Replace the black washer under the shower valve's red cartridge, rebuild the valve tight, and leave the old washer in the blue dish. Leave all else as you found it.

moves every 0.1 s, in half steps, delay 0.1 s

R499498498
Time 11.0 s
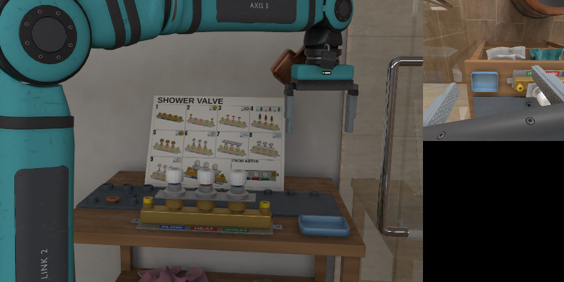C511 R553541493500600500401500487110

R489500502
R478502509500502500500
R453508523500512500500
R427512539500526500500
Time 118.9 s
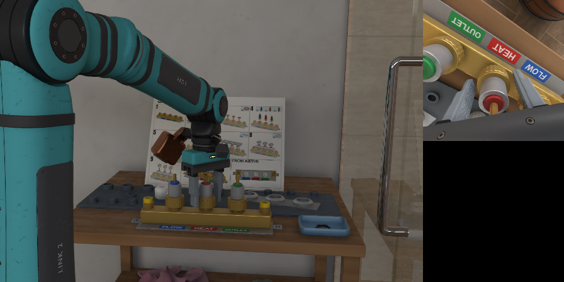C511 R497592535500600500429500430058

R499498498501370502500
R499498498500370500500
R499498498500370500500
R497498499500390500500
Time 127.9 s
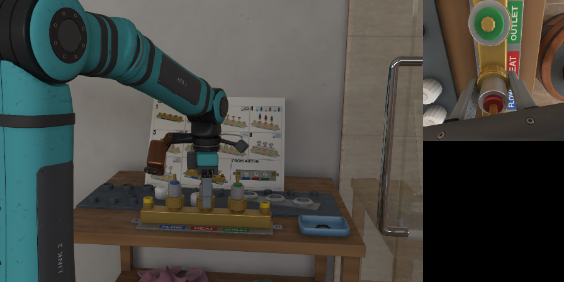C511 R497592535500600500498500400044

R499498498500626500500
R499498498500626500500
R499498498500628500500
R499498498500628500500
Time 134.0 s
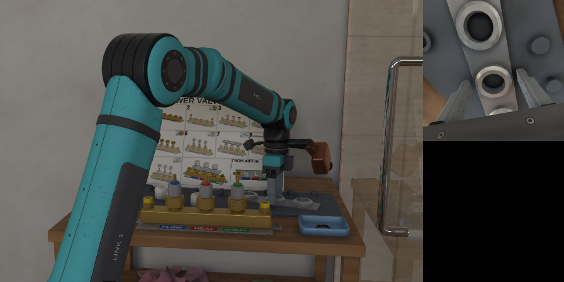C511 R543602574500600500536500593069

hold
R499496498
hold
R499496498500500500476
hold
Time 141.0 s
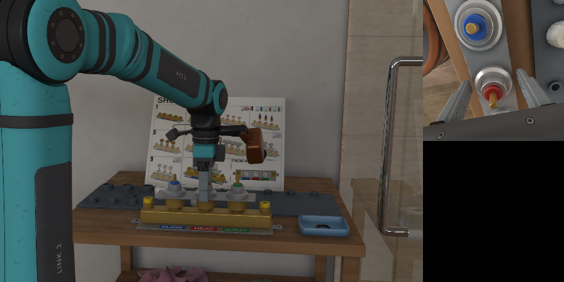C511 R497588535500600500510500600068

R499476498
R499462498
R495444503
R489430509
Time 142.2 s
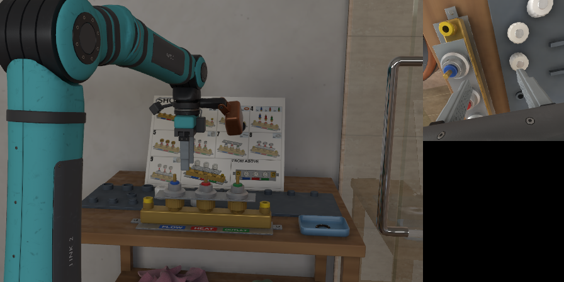C511 R483575556501600499510501600068

R431560605
R436556597
R446544579
R461532558
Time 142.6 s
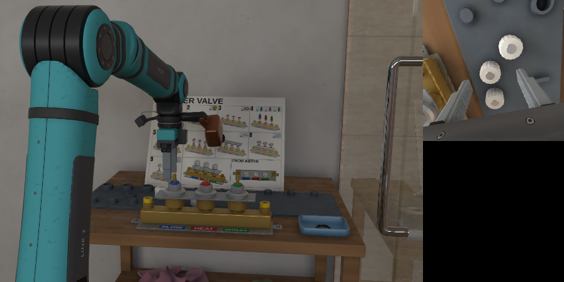C511 R471586575500600499511501599068

R478518533
R490506514
hold
hold
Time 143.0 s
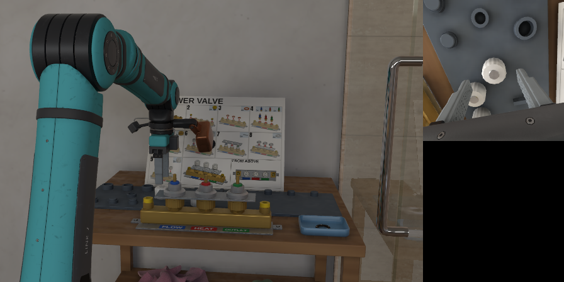C511 R466591584500600500511500599068

hold
R499508498500500500487
R499522498
R499540498
R499550498
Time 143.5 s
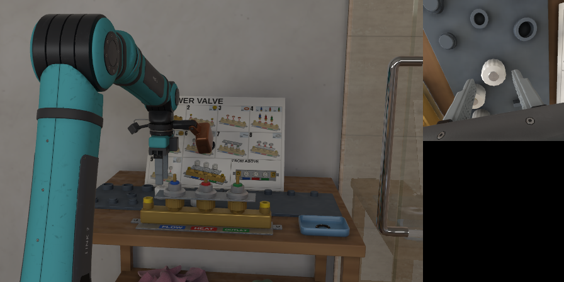C511 R466593584500600500511500599055

R499544498
R499532498
hold
hold
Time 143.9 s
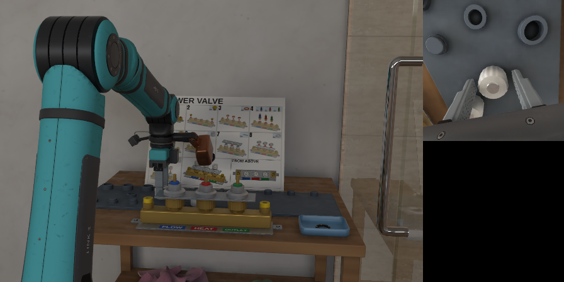C511 R466601584500600500511500599055

hold
R499498498502500499472
R499498498
hold
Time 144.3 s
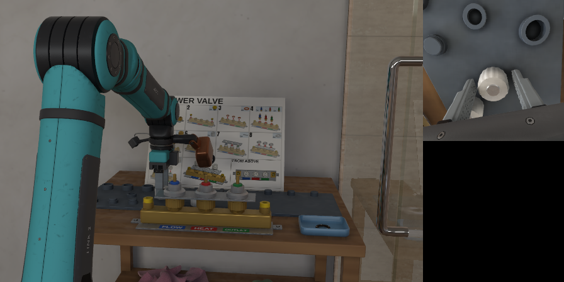C511 R466602584500600500511500599047

hold
R499496498
R499490498
R501482497
R501468494
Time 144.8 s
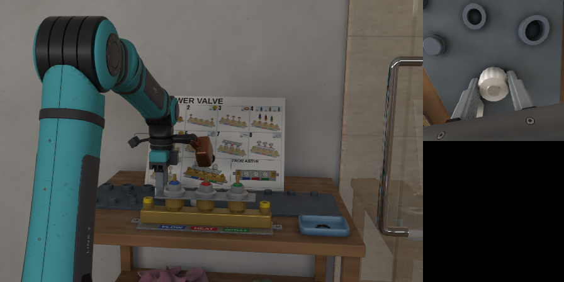C511 R466601584500600500511500599040

R507452489
R523434473
R543420452
R567418430
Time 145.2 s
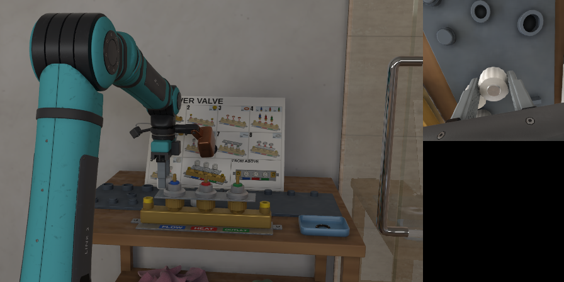C511 R469593581500600500511500599040

R582422413
R590434403
R594442398
R598448396
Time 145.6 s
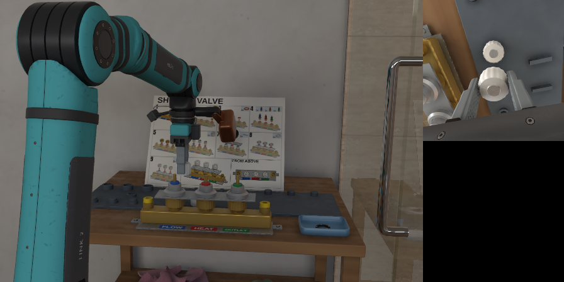C511 R483580566499600501511499599040

R598450396
R599454395
R596460394
R592472402
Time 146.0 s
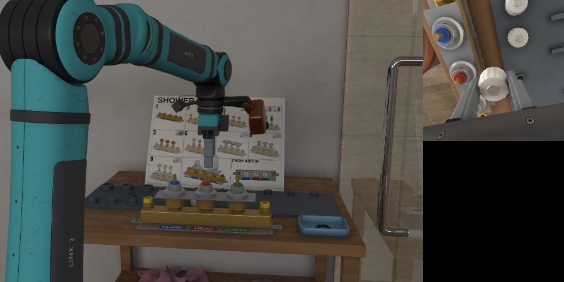C511 R501571548499600501511499599040

R580488414
R556504439
R531518464
R512516485
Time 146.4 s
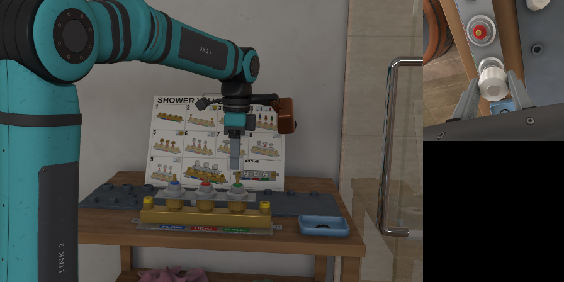C511 R515570534499600501511499599040

hold
hold
hold
R498500497
R498506497
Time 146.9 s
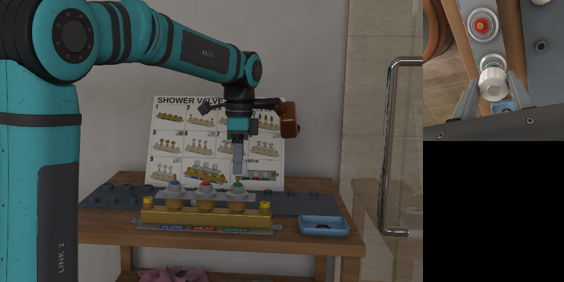C511 R516572533500600500511500599040

R498516497
R499524498
R499530498
R499534498
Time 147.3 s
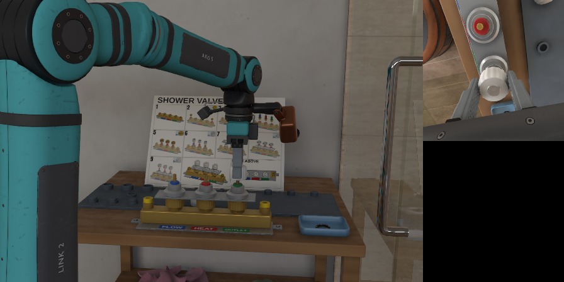C511 R515575533500600500511500599040

R499530498
R499528498
hold
hold
R501518497
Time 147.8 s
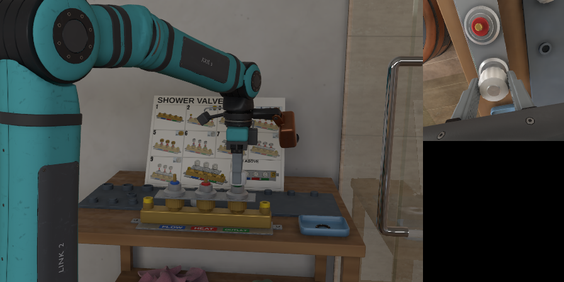C511 R515577533500600500511500599040

R501508497
R501500497
R501496497
hold
R501494497
hold
hold
R499496498
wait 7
R499498498500500500515
hold
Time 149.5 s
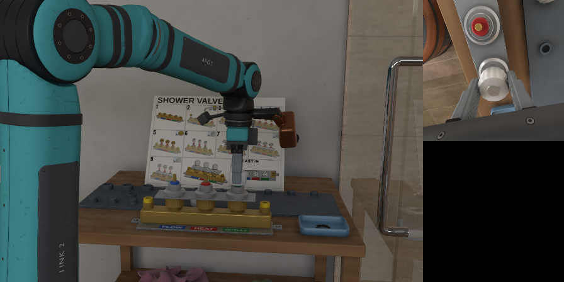C511 R515577533500600500511500599040

hold
hold
R498494497
R499488498
R499476498
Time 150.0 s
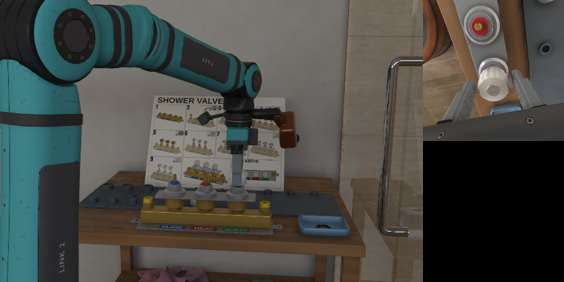C511 R515577533500600500511500599055

R499460498
R496448500
R484446512
R466460529
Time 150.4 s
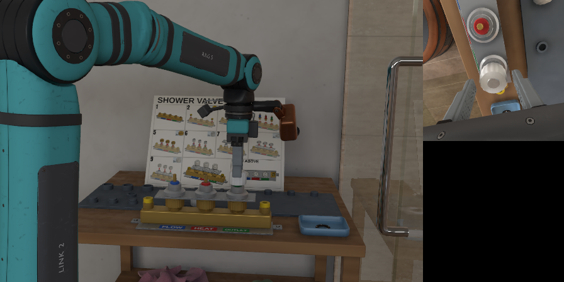C511 R515572533500600500511500599055

R438486556
R414512578
R399534595
R392548599500500500500
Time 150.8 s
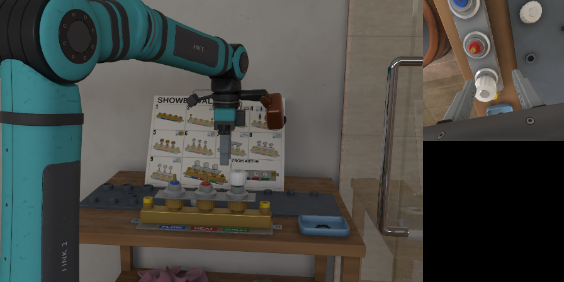C511 R506568542500600500511500599055

R390556600
R393564596
R403570590
R417572574
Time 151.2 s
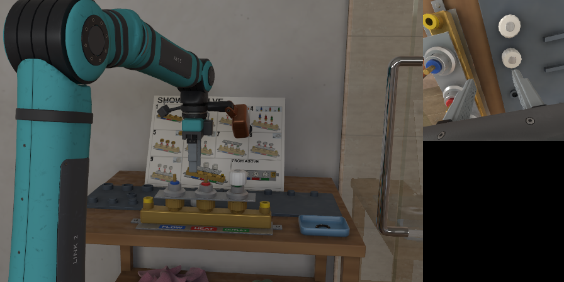C511 R487578560501600500511500599055

R444564550
R468548527
R488526510
hold
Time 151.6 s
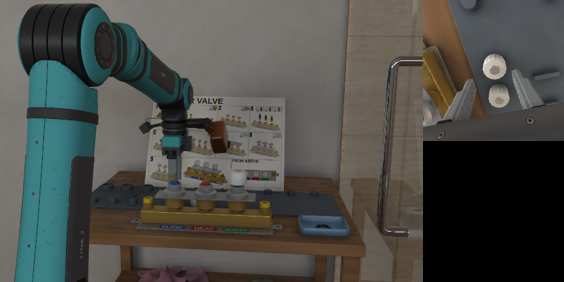C511 R476590570501600499511500599055

hold
hold
R498508497
R498520497
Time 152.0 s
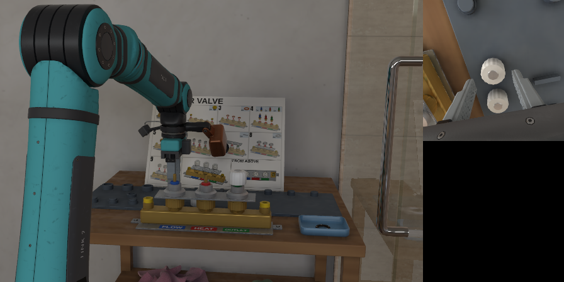C511 R475591571500600500511500599055

R498540497
R499550498
R499546498
R499532498
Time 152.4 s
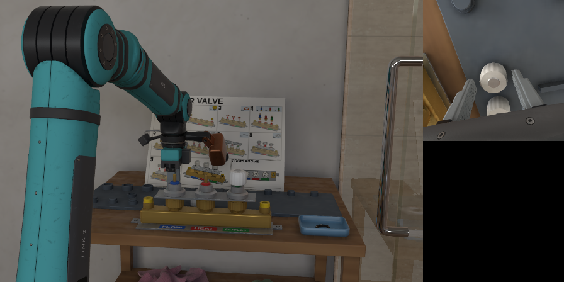C511 R475599571500600500511500599055

R499514498
hold
R499498498
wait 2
R499498498500500500472
